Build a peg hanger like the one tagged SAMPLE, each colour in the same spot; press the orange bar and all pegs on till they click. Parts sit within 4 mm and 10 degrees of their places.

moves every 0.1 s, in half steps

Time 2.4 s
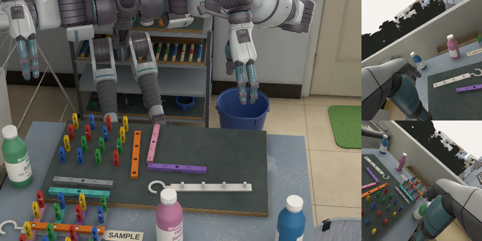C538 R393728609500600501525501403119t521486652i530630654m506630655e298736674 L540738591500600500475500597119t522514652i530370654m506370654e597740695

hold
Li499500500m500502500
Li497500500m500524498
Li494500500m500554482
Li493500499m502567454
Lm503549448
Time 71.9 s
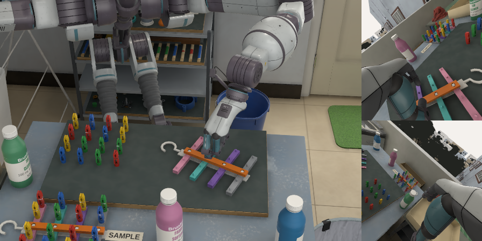C538 R361718612500600500525501403119t521486652i530630654m506630655e289742689 L525788577498600500548501588022t524472633i525412635m508445589e597732697

Lm500500505
hold
hold
hold
Lt501501501i500499502
Lt501507510i498490512
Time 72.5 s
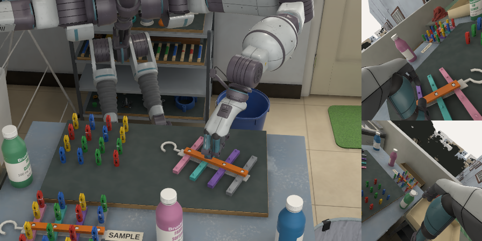C538 R361718612500600501525501403119t521486652i530630654m506630655e289742689 L525788576498600500548501588022t524471633i525412636m508445593e597732697

Lt501522519i497475519
Lt499534518i497467515
Lt500534508i499474505
Lt497521500i500487499
Lt497510498i500493498
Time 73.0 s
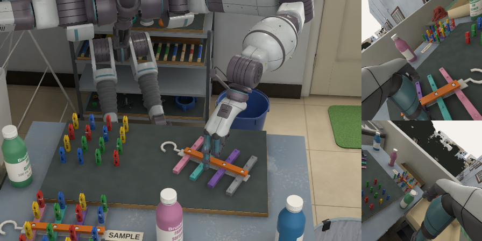C538 R361718612500600501525501403119t521486652i530630654m506630655e289742689 L525788576498600500548501588080t524510653i522375654m508445593e597732697

hold
hold
hold
hold
L484488501500498500500t500491502i500510502
L467478501500494500500t500488502i500514502
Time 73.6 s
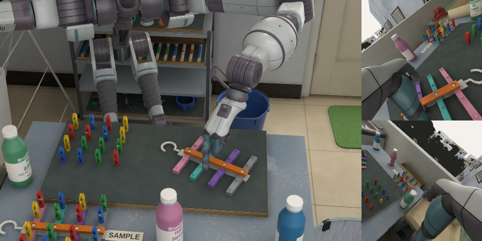C538 R362718612500600501525501403119t521486652i530630654m506630655e289742689 L524787576498600500548501588083t521513652i521373653m508445593e596731697

L443474502500490500500t500486501i500515501
L426480502501486499500t500488500i500512500e471462475
L417484503501484499500t500490500i500511500e464456471
L417486503500484500500t500490500i500511500e464462471
L417492503500486500500t500490500i500511500e461468468
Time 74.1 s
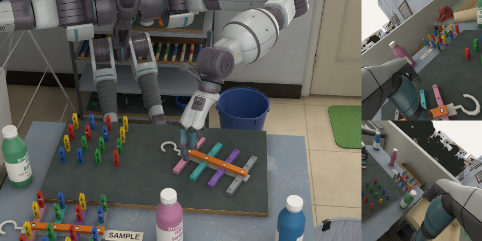C538 R361718612500600501525501403119t521486652i530630654m506630655e289742689 L505782577498600500536500593052t521493653i521395654m508445593e588722691

L418494502499486499500t500490500i500511500e455466465
L417496503500484497500t500490500i500511500e451466464
L415496504500484500500t500490500i501511501e450466465
L415498504500484500500t500491500i501511501
L417498503500486500500t500490500i500504500
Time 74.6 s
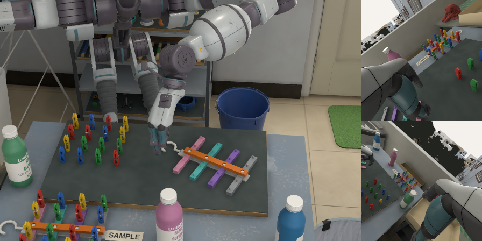C538 R361718612500600501525501403119t521486652i530630654m506630655e289742689 L482781578499600500522500598029t521478653i522412655m508445593e575713681

L417500503500486500500t500490500i500504500e437474461
L417502503501484499500t501494499i501510498m500500499
L417500503500484497500t500501500i500502500m500500501
L417502503499486499500t500499500m500500501e428480464
L417502503499486499500m500500501e426478466
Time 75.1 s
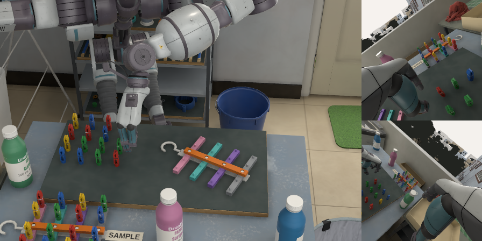C538 R361718612500600501525501403119t521486652i530630654m506630655e289742689 L459781579500600501508499600019t521471653i523417655m509445593e557707670

L417502503500484500500t500497500e424482468
L421504502500486500500e430500465
L428506503500488500500e445528461
L446508502500490500500e462542464
L465508501500492500500e475542471
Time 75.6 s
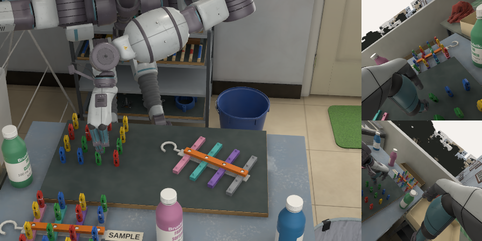C538 R361718612500600501525501403119t521486652i530630654m506630655e289742689 L440782580500600501495499600017t521468653i523416655m509445593e540710661

L480504500e486526483
Le494508494
hold
hold
L500500500
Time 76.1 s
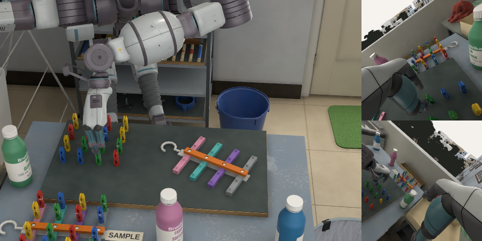C538 R361718612500600501525501403119t521486652i530630654m506630655e289742689 L437783580500600501493499600017t521468653i523416655m509445593e539713659

hold
L501502501
hold
hold
hold
L500518500t500496500i501504500
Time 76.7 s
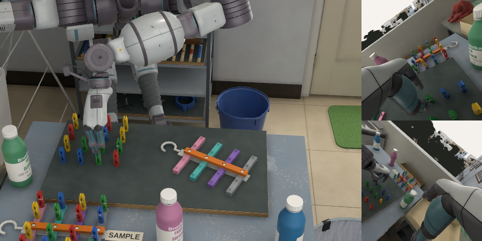C538 R362718612500600501525501403119t521486652i530630654m506630655e289742689 L437783580500600501493499600017t521468653i523416655m509445593e539713659

L499534499t500495500i501506500
L499534499t500495500
L500522500t500495500i500506500
Lt500496500i500506500
Lt500496500i501506500
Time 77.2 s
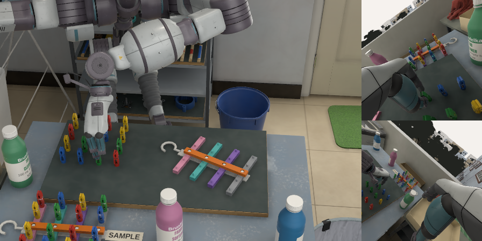C538 R362718612500600501525501403119t521486652i530630654m506630655e289742689 L437790580500600501493499600005t522461653i524425655m509445593e539717658

L499500501t500496500i501506500
Lt500495500i501506500
L500500500t500495500i501506500
L500488500t500496499i501505498m500500499
L503472500t501490496i502511495m500500496
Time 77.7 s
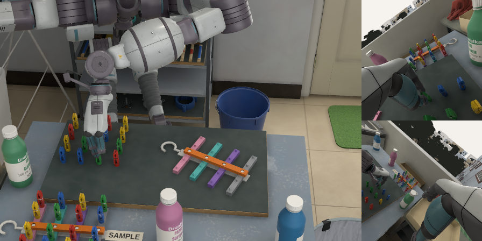C538 R362718612500600501525501403119t521486652i530630654m506630655e289742689 L437788580500600501493499600000t522458654i525430656m509445593e539717658

L514446500499502499500t502483494i503516493e508472514
L528428500t502483494i503517494m500500496e524464524
L558426502500506500500i502517494m500500496e549470533
L588440501500510500500m500500496e577486542
L610464502499510501500m500500496e593498550
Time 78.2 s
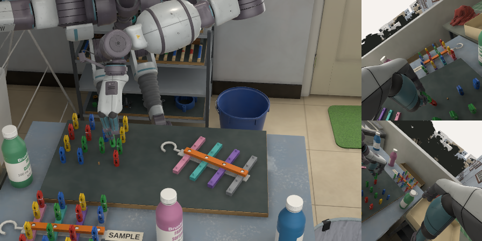C538 R361718612500600500525500403119t521486652i530630654m506630655e289742689 L452771581501600499499501600000t521457653i524430655m509445586e550710665

L619486502500510503500m500500496e597514551
L619496502501512501500e594524551
L617500503500512500500m500500496e590524555
L617500503500512500500e584524558
L619500502500510500500m500500497e580528559
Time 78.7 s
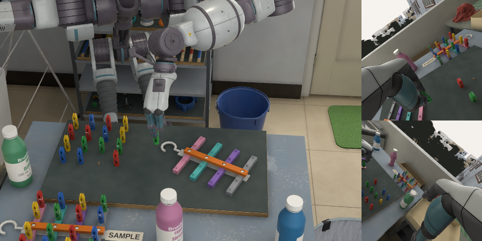C538 R361718612500600501525500403119t521486652i530630654m506630655e289742689 L484770581500600499510501600000t521457653i524430655m509445580e575715680

L617500503500510500500e574532559
L617502503499510501500e568528562
L619504502499512501500e563528562
L617506503500512500500
L616510502500510500500
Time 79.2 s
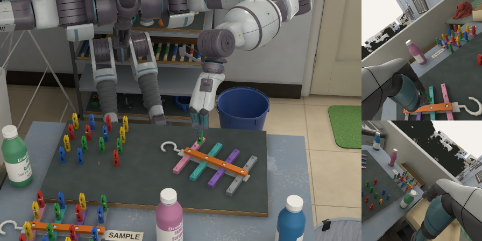C538 R362718612500600500525500403119t521486652i530630654m506630655e289742689 L516771581499600498520502598000t521457653i524430655m509445579e594724696

L617514500500510500500e544534552
L616516502500510500500e542530554
L615520503499510501500e537534550
L606528503499510501500e530536540
L593536501500508500500e525534534
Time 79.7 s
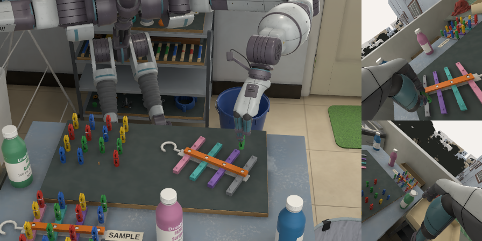C538 R362718612500600500525500403119t521486652i530630654m506630655e289742689 L547777582498600497530503595000t521457653i524430655m509445579e605733710

L566538500500506500500e517528523
L540536501500504500500e511524514
L517524500e504512504
hold
L499500501
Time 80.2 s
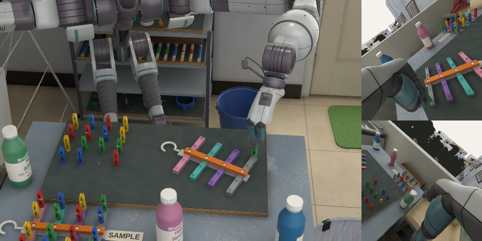C538 R361718612500600501525501403119t521486652i530630654m506630655e289742689 L554783581498600497532503595000t521457653i524430655m509445579e607738713

hold
hold
L499502501499502501500
L499506501499504504500
L499514501
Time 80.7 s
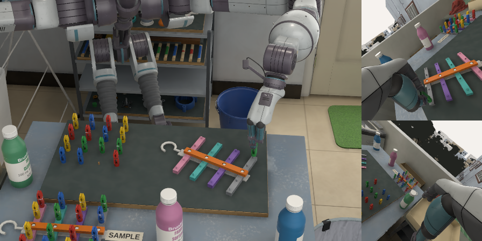C538 R361718612500600501525501403119t521486652i530630654m506630655e289742688 L554784582496600497534504594000t521457653i524430655m509445579e608739714

L500520500
L500514500
L500506500
hold
hold
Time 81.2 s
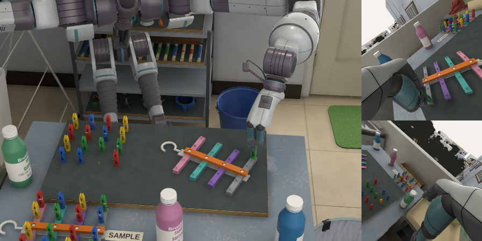C538 R361718612500600501525501403119t521486652i530630654m506630655e289742689 L554786582496600496534505594000t521457653i524430655m509445579e608740714

L501506499t504480493i504521491m500499500
L501512499t505469488i506531485
L504522499t506466485i507534482
L504530499i507535482
L504532499m500500499
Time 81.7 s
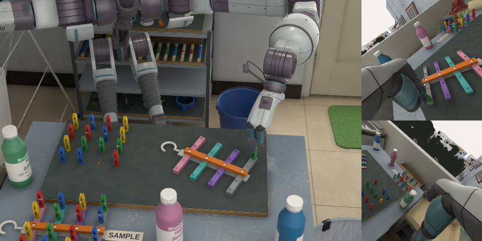C538 R361718612500600500525500403119t521486652i530630654m506630655e289742689 L554787582496600496534506594000t521456652i524431655m509444579e608741714

L504526499503500500500t505466485
L501510499
L500494500e497486500
L499490501e499486501
L499492501
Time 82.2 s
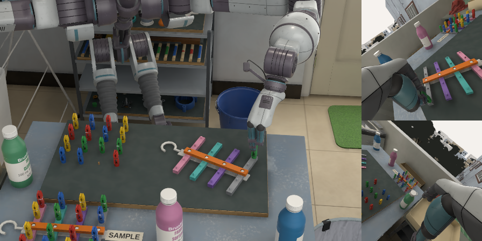C538 R362718611500600501525501403119t521486652i530630654m506630655e289742689 L554786582496600497534504594000t521456652i524431655m509444578e608740714

hold
hold
hold
hold
hold
L499496499
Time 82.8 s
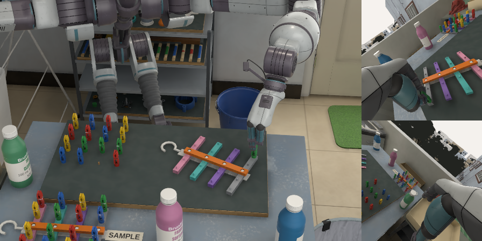C538 R362718612500600501525501403119t521486652i530630654m506630655e289742689 L554786582496600497534504594000t521456652i524431655m509444578e608740714

hold
hold
hold
L500504500t502482494i503518493
L500506500t499500500i500501500
Lt500501500i500499500
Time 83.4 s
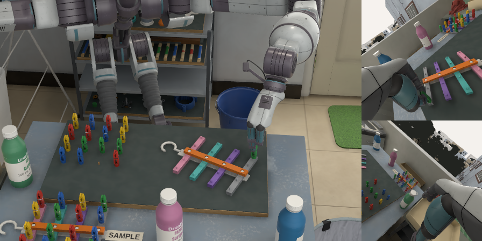C538 R362718612500600501525501403119t521486652i530630654m506630655e289742689 L554786582496600497534504594000t520457653i524429655m509444578e608740713

L500502500
L500498500t501500499i500500499
L500494500i500499500
L500484500t500504500i499495500m500500501
L494476503t501509500i499490499m500500502
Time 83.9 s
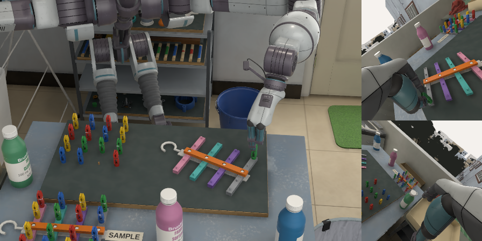C538 R362718612500600501525501403119t521486652i530630654m506630655e289742689 L554784582496600497534504594005t520460652i524426655m509444579e608739713

L466476508500496500500t501512501i499488500m500501509
L433484515501492499500t501507501m500501506
L405492520501490499500t500502501m500501509e486470483
L391496525501488499500i499499500m500500506e483466480
L385496528501486499500t500499500m500500506e479468473
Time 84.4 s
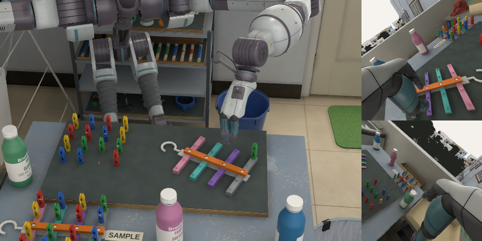C538 R361718612500600501525501403119t521486652i530630654m506630655e289742689 L532781587497600497525503597017t521469654i523415655m509446590e605734710

L382498528503486500500e472474460
L384498526503488500500e468472456
L384500526501488499500e461466451
L384500526501486499500m500500501e456468446
L381500526501486499500e447466440
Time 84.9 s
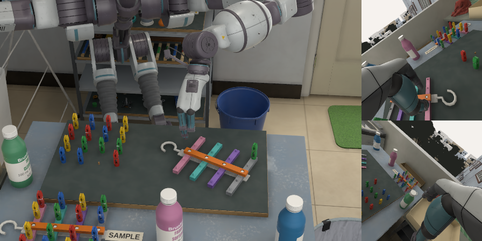C538 R362718612500600501525501403119t521486652i530630654m506630655e289742689 L500781595498600498512502599017t521468653i522415655m509446593e596725698

L384500526501488499500e440464438
L384502526501488499500e435468435
L384504526503486500500e426470432
L384504526503486500500e416470431
L391504525501488499500e418472438
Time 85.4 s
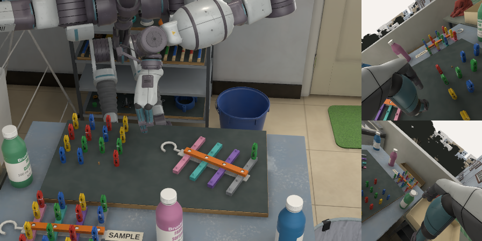C538 R362718612500600501525501403119t521486652i530630654m506630655e289742689 L469781602499600500499500600017t521468653i522415655m509446593e577716681

L399504522501490499500e417476444
L421508519501492499500e431484455
L446508513501494499500e451490470
L474506505
L493502501
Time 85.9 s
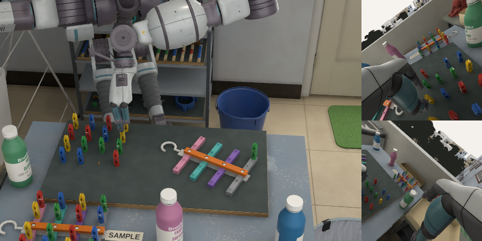C538 R361718612500600501525501403119t521486652i530630654m506630655e289742689 L453783606501600501493499600017t521468653i522415655m509446593e561712671

hold
hold
L500518500t500498500i500502500
L500534500t500495500i501506500
L500534500t500495500
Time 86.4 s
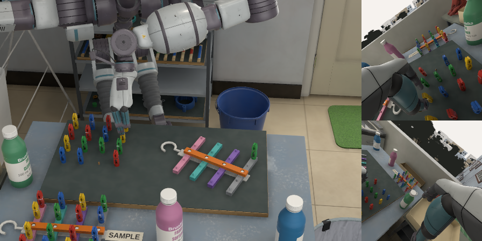C538 R361718612500600501525501403119t521486652i530630654m506630655e289742689 L453787606501600501493499600013t521465653i523419655m509446593e561715670

L500522500t500495500i501506500
Lt500496500i501505500
L500502500t500496500i501505500
L500500500t500496500i501505500
Lt500495500i500505500
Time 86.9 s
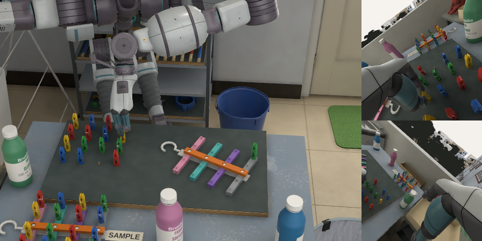C538 R361718612500600501525501403119t521486652i530630654m506630655e289742689 L453789606500600501494499600002t522459653i524426655m509446593e561716669

Lt500495500i500505500
Lt500495500i500505500
L500492500t500494498i501506498m500500499e497490503
L500480500t501488496i502512495m500501496e500486506
L518472496500502500500t502483494i503518493e520488517
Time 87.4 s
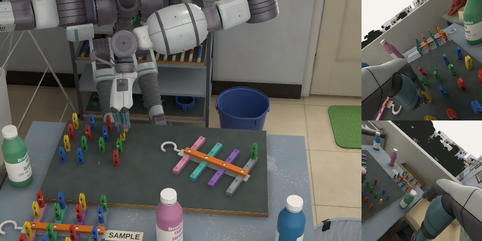C538 R361718612500600501525501403119t521486652i530630654m506630655e289742689 L454787606501600501494499600000t522456653i524429655m509446591e561715669

L551472492500506500500i503517493m500500496e546498533
L584476486499510501500t501483494i503518494m500500496e573506552
L605482482499514501500m500500496e587516564
L615488481499516501500m500500496e589526569
L616492479499516501500e585532571
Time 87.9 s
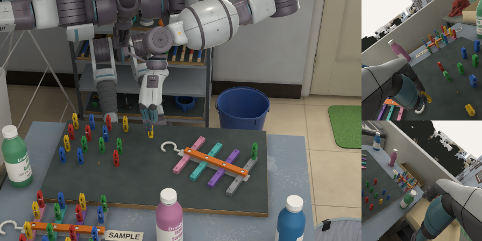C538 R362718612500600500525500403119t521486652i530630654m506630655e289742689 L479782602500600500505500600000t521455653i524429655m509446585e580717683

L616496479499514501500i503518493m500500496e577532571
L615498481499514501500e567530569
L615500481497516500500t502483494m500500496e563536567
L616500479497516500500e556534566
L616502479499514501500e546532559
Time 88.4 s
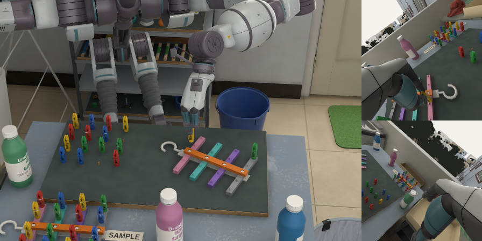C538 R362718612500600501525501403119t521486652i530630654m506630655e289742689 L510781596499600498520502598000t521456653i524430655m509446580e598726702

L616502479500514500500m500498499e542530557
L612504481500514500500e533528549
L605506482497514500500e526530539
L588506484497512500500e522524534
L567506488499508501500
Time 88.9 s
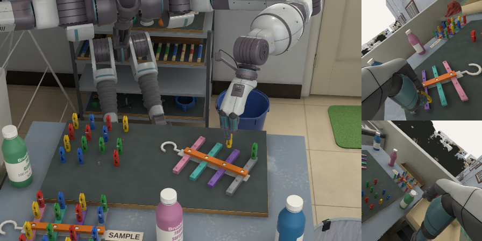C538 R362718612500600500525500403119t521486652i530630654m506630655e289742689 L538782590498600497532504595000t521456653i524430655m509444579e607734714

L541506494500504500500
L516504496
L501502499
hold
hold
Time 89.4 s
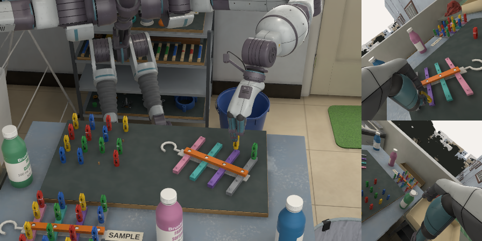C538 R361718612500600501525501403119t521486652i530630654m506630655e289742689 L541783590498600497533504594000t521456653i524430655m509444579e608736715

L501502499500502500500
L503506497500502503500t503483495
L501516499500502503500
L500522500
L500514500
